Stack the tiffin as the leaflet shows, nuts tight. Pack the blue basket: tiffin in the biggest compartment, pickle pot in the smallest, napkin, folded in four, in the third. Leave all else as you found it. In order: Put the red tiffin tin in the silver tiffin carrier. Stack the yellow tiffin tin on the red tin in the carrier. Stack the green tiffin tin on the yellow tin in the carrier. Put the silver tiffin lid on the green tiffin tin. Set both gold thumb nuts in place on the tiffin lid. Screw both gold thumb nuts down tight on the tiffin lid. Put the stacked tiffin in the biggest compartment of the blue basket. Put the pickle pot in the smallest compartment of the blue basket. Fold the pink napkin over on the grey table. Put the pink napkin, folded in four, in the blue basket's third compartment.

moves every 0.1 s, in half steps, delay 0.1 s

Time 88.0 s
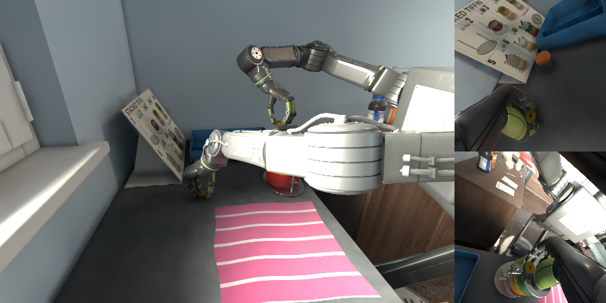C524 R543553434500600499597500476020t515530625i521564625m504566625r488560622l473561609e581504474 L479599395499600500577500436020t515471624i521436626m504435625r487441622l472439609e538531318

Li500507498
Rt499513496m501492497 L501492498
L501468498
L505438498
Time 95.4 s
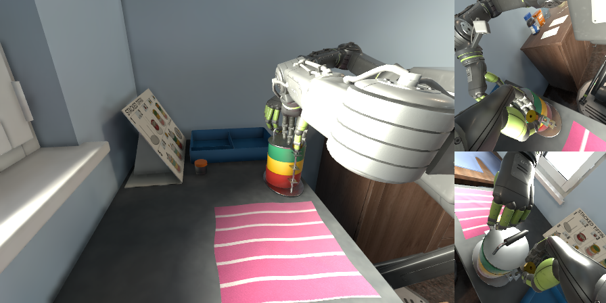C524 R545559435500600500411500454019t514530624i521563624m503565624r488560622l473561609e622505498 L550560399500600500451500413020t516472624i521437625m504437625r487443622l472441609e540517304

R500500496500586500500e453516491 L499498497502582501500
R499500497502592501500 L499498497501590498500
R499500497502602501500 L499500497500598500500t498487496
R498500499502610501500 L498500499502604501500e509500604
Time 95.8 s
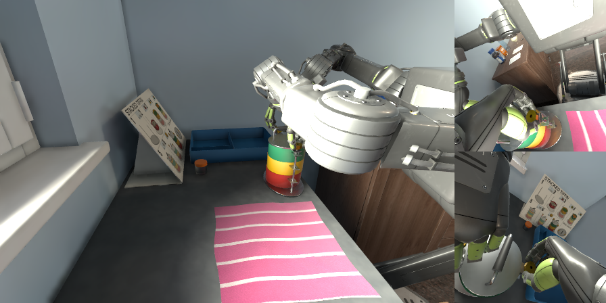C524 R544559434500600500401500517019t514531624i521563624m503566624r488560622l473561609e613506496 L549560398500600499409500458020t516472624i521437625m504437625r487443622l472441609e538522317

R498498499502594501500 L498496499500590500500
R501494498502550501500 L500492500500548500500
R504492497 L500492500
R504492497
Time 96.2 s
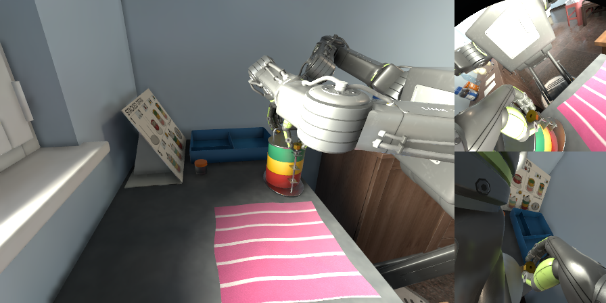C524 R543559434500600500423500564019t515531624i521564625m503566624r488560622l473561609e598498486 L549560398501600500400501508020t516472624i521437626m504436625r487443622l472441609e540522333

L503492499
hold
hold
R504496497 L504498497
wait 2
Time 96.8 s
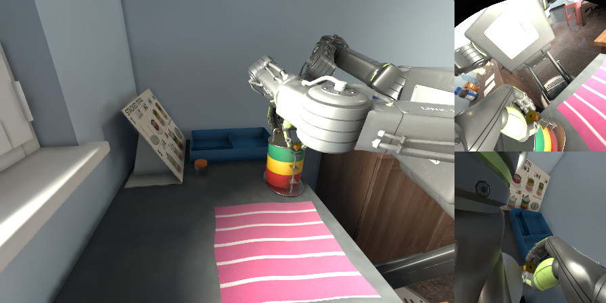C524 R544559434500600500423500564019t515531624i521564625m503566625r488560622l473561609e598498486 L549560398500600500400500508020t516472624i521438625m504437625r487443622l472441609e540522333

L501496498
Rt501507498i500496499m501494498 Lt499491498i499506498m500504499
R501494498t500502500i500499500m500499500 L503494499t500498500i500502500m500501500
Rt500498500i500502500m500501500r500502500l500502500 L503492499t500502500i500499500m500499500r500498500l500498500
R502494496t500497500i500504500m500504500r500504500l500504500 Lt500503500i500497500m500496500r500496500l500496500
Rt500492500i500507500m500507500r500509500l500509500 Lt500506499i500492499m500493499r500491500l500491500
